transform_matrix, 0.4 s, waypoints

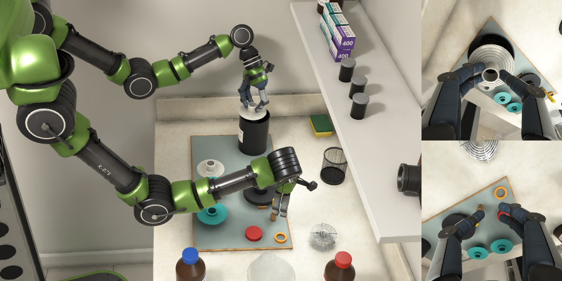R 657 -263 117, -1 0 -100, -62 -79 1, 24, tips 0 -21 146, 12 20 147, -12 20 147. L 714 113 197, 0 0 -100, 37 -93 0, 22, tips 0 20 145, 12 -20 146, -12 -20 146. Base. Camera 104 -1242 1304, 25 72 -65, 95 -32 1
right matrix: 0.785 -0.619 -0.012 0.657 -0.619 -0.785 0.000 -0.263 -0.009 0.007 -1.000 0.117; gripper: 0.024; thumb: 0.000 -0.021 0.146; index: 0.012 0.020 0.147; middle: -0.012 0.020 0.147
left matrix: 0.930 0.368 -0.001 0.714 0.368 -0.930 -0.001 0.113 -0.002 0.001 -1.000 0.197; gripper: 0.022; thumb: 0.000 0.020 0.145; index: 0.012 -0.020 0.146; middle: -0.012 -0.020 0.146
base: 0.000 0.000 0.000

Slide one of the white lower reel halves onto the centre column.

right matrix: 0.785 -0.620 -0.002 0.653 -0.620 -0.785 -0.001 -0.288 -0.001 0.002 -1.000 0.043
left matrix: 0.930 0.369 -0.006 0.716 0.369 -0.930 0.002 0.114 -0.005 -0.004 -1.000 0.194; gripper: 0.008; thumb: 0.000 0.008 0.141; index: 0.012 -0.009 0.143; middle: -0.012 -0.009 0.143
